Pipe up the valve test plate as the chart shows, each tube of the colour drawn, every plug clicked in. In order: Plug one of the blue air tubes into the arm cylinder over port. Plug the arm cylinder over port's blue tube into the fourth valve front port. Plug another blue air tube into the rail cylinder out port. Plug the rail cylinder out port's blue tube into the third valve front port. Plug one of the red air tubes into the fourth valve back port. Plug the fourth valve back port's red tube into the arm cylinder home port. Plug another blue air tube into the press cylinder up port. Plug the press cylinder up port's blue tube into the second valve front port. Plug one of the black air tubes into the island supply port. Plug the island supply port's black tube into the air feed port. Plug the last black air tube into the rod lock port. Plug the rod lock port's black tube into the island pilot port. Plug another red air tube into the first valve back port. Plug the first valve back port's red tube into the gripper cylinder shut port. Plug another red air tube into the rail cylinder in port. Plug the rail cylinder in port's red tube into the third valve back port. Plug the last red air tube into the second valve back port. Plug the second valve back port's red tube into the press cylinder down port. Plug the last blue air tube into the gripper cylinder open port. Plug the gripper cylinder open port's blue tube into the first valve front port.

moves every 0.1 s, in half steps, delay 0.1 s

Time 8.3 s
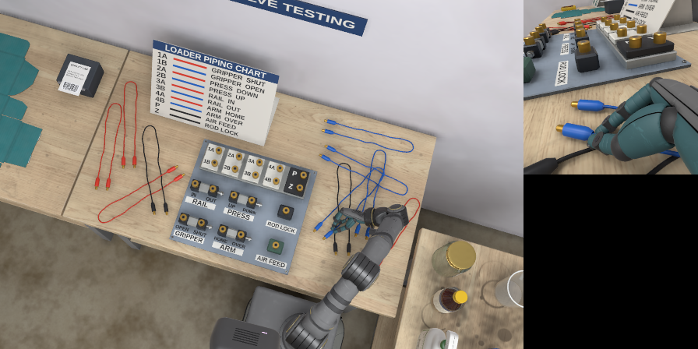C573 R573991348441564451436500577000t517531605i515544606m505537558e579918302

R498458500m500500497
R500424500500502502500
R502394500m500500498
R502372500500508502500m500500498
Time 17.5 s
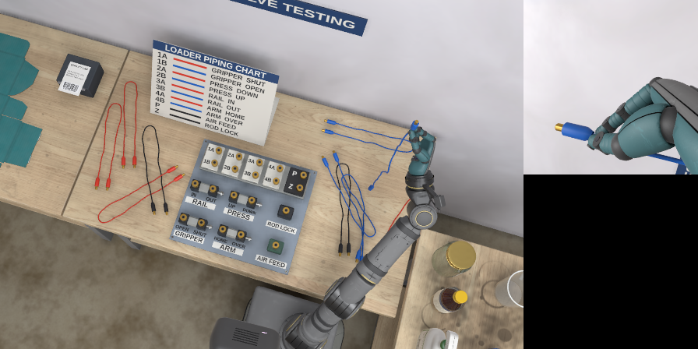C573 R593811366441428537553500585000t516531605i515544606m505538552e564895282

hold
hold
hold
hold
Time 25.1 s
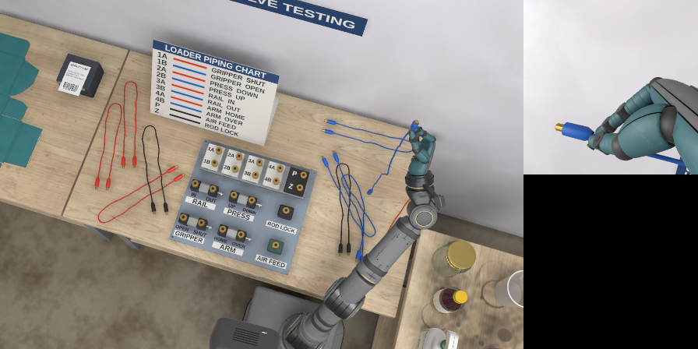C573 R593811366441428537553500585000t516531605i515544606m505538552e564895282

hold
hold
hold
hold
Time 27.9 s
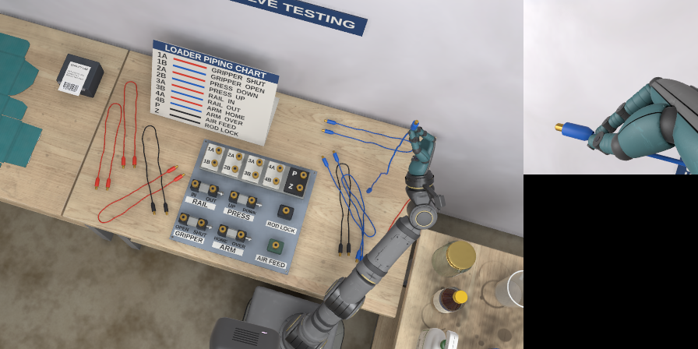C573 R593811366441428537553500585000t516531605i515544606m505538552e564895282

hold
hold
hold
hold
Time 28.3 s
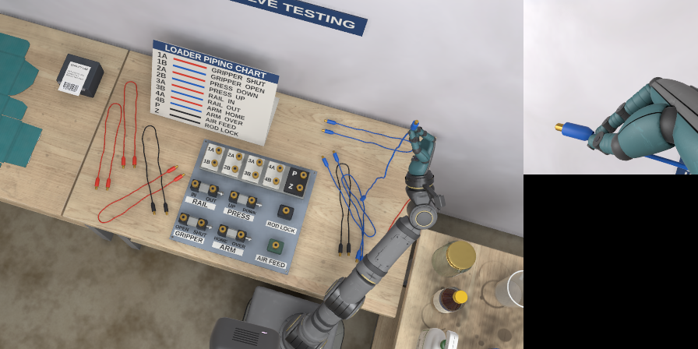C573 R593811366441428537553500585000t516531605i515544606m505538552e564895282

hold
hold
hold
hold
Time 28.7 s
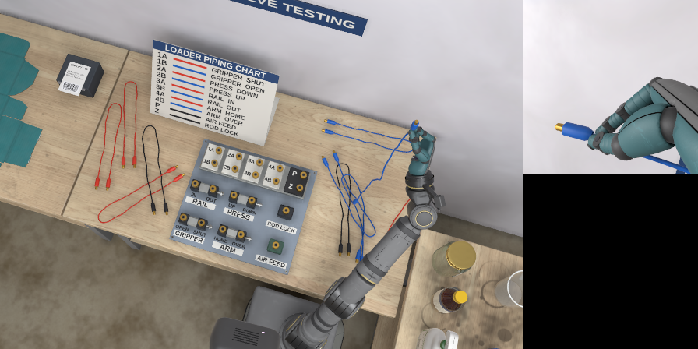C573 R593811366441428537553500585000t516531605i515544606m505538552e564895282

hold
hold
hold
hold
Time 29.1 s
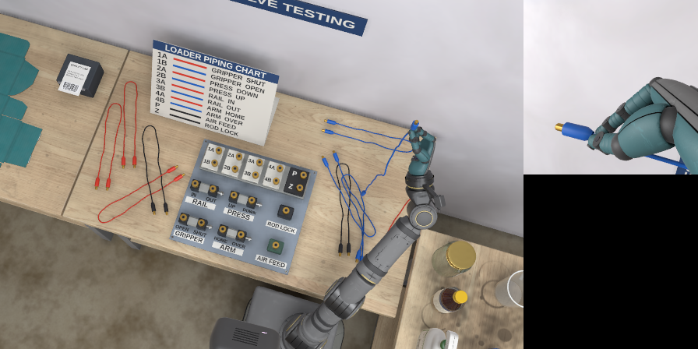C573 R593811366441428537553500585000t516531605i515544606m505538552e564895282

hold
hold
hold
hold
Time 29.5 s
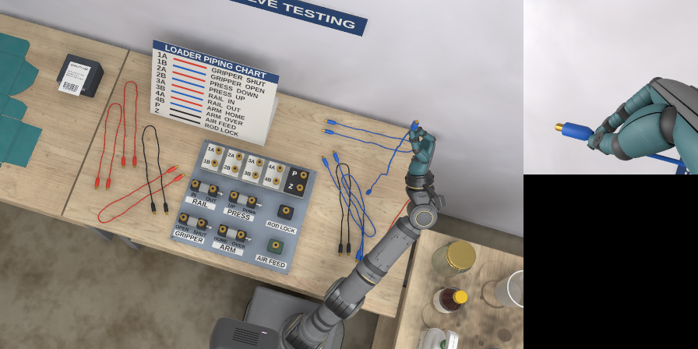C573 R593811366441428537553500585000t516531605i515544606m505538552e564895282

hold
hold
hold
hold
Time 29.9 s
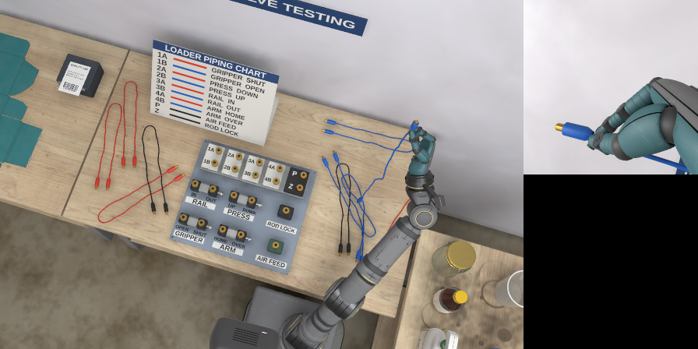C573 R593811366441428537553500585000t516531605i515544606m505538552e564895282

hold
hold
hold
hold
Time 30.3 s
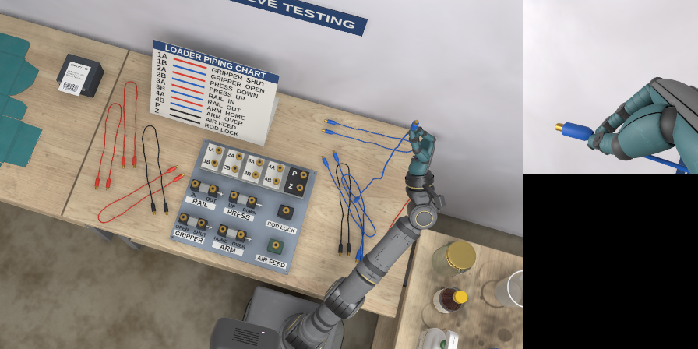C573 R593811366441428537553500585000t516531605i515544606m505538552e564895282

hold
hold
hold
hold
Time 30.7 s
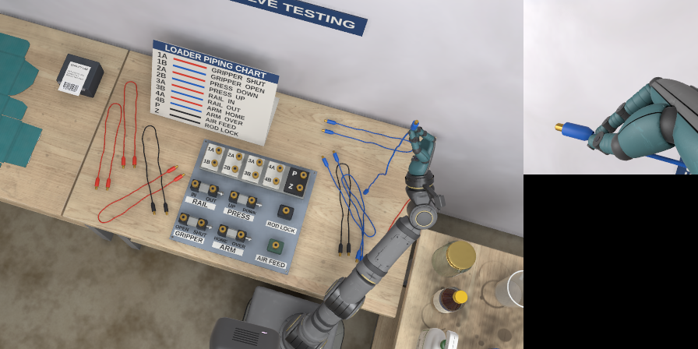C573 R593811366441428537553500585000t516531605i515544606m505538552e564895282

hold
hold
hold
hold
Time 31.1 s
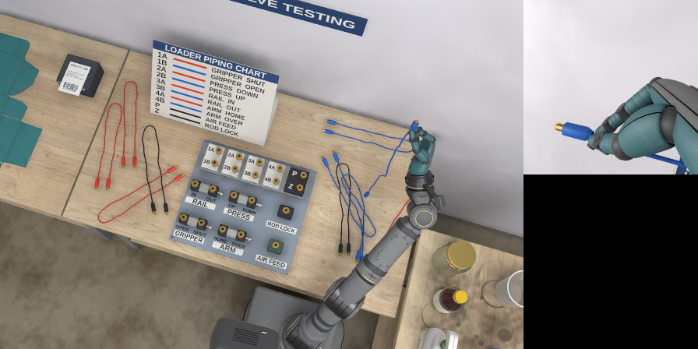C573 R593811366441428537553500585000t516531605i515544606m505538552e564895282

hold
hold
hold
hold
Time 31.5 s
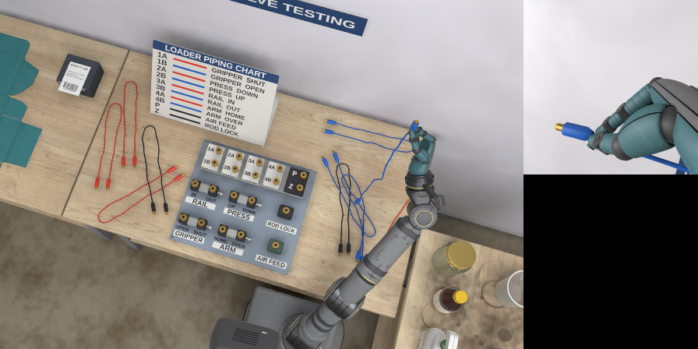C573 R593811366441428537553500585000t516531605i515544606m505538552e564895282

hold
hold
hold
hold
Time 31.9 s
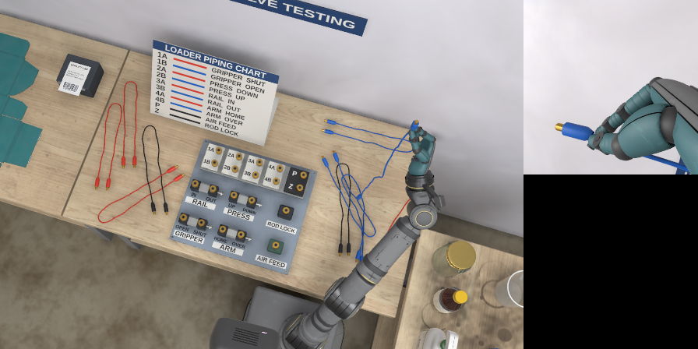C573 R593811366441428537553500585000t516531605i515544606m505538552e564895282

hold
hold
hold
hold
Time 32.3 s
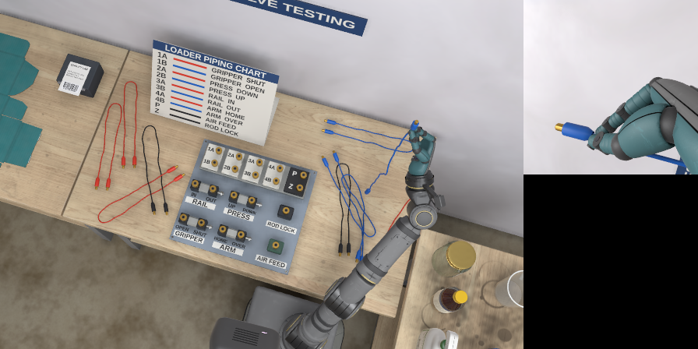C573 R593811366441428537553500585000t516531605i515544606m505538552e564895282

hold
hold
hold
hold
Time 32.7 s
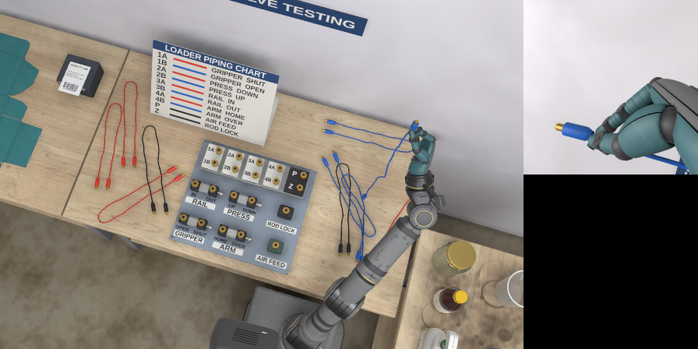C573 R593811366441428537553500585000t516531605i515544606m505538552e564895282

hold
hold
hold
hold
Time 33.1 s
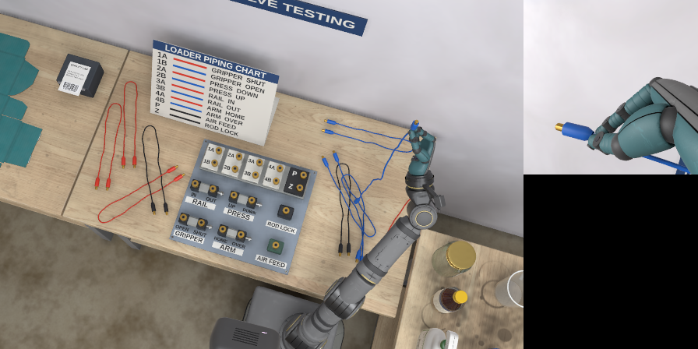C573 R593811366441428537553500585000t516531605i515544606m505538552e564895282

hold
hold
hold
hold
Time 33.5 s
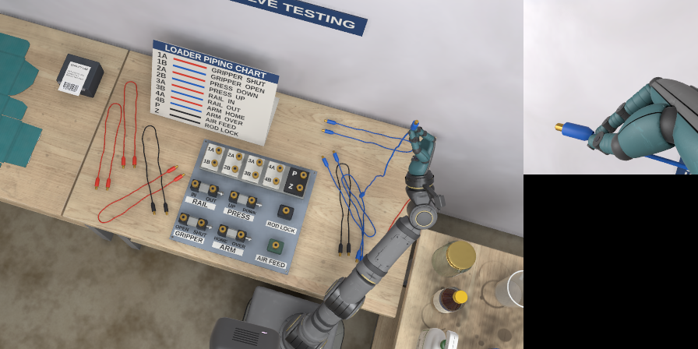C573 R593811366441428537553500585000t516531605i515544606m505538552e564895282

hold
hold
hold
hold
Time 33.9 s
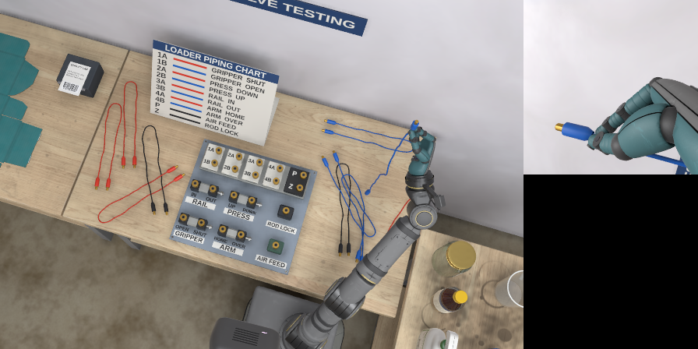C573 R593811366441428537553500585000t516531605i515544606m505538552e564895282

hold
hold
hold
hold
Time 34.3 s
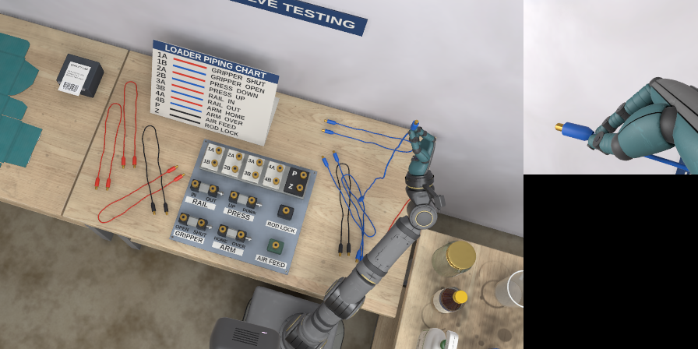C573 R593811366441428537553500585000t516531605i515544606m505538552e564895282

hold
hold
hold
hold
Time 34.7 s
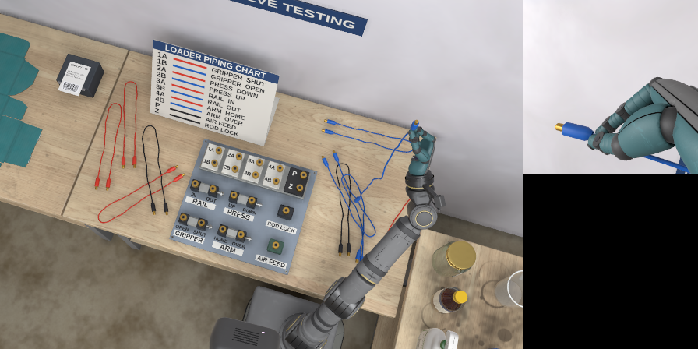C573 R593811366441428537553500585000t516531605i515544606m505538552e564895282

hold
hold
hold
hold
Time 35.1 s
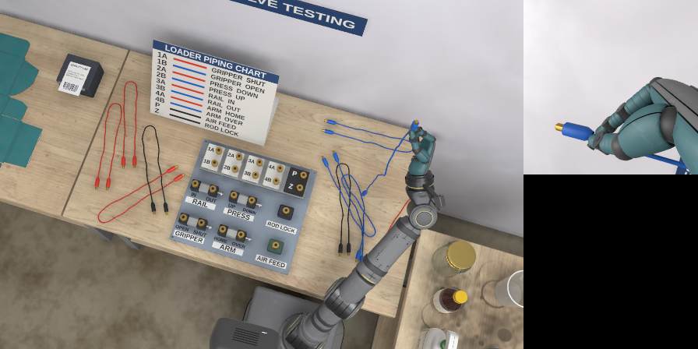C573 R593811366441428537553500585000t516531605i515544606m505538552e564895282

hold
hold
hold
hold
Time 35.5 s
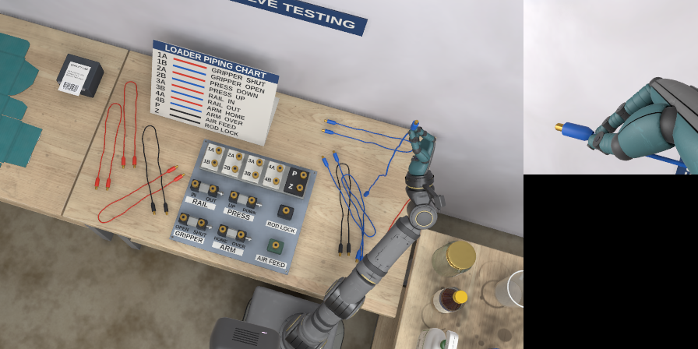C573 R593811366441428537553500585000t516531605i515544606m505538552e564895282

hold
hold
hold
hold
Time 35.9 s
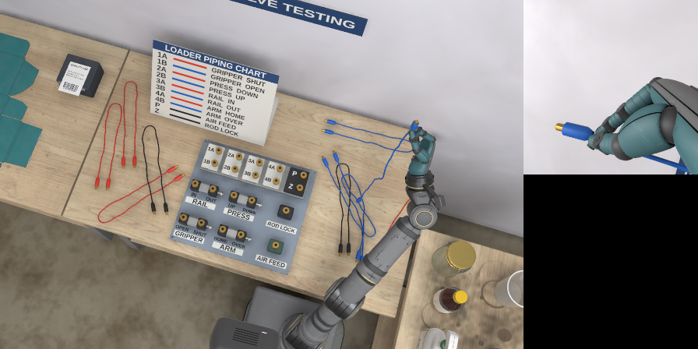C573 R593811366441428537553500585000t516531605i515544606m505538552e564895282

hold
hold
hold
hold
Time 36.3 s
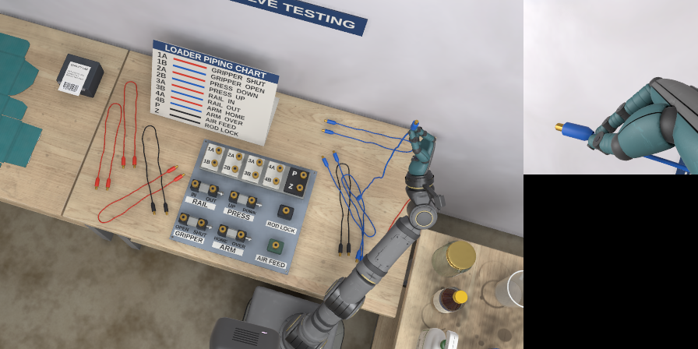C573 R593811366441428537553500585000t516531605i515544606m505538552e564895282

hold
hold
hold
hold
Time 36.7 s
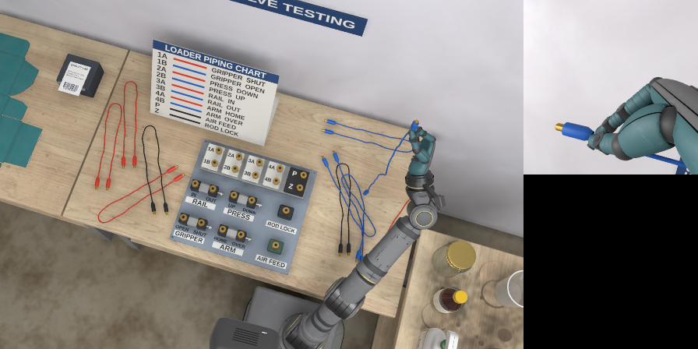C573 R593811366441428537553500585000t516531605i515544606m505538552e564895282

hold
hold
hold
hold
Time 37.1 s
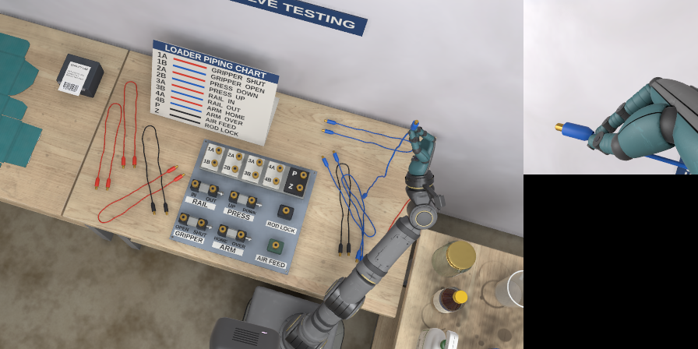C573 R593811366441428537553500585000t516531605i515544606m505538552e564895282

hold
hold
hold
hold
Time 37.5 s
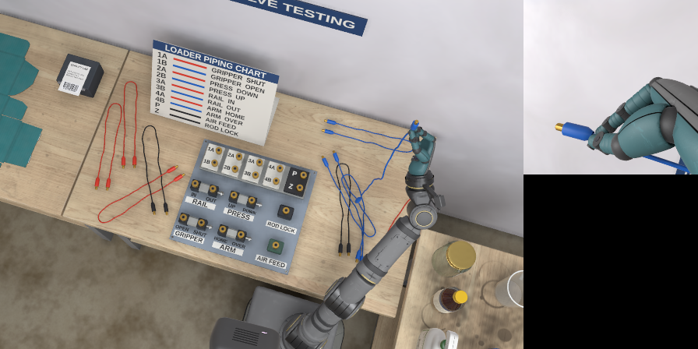C573 R593811366441428537553500585000t516531605i515544606m505538552e564895282

hold
hold
hold
hold
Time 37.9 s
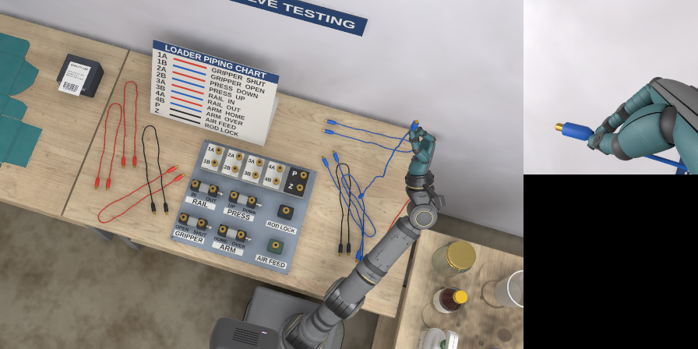C573 R593811366441428537553500585000t516531605i515544606m505538552e564895282

hold
hold
hold
hold
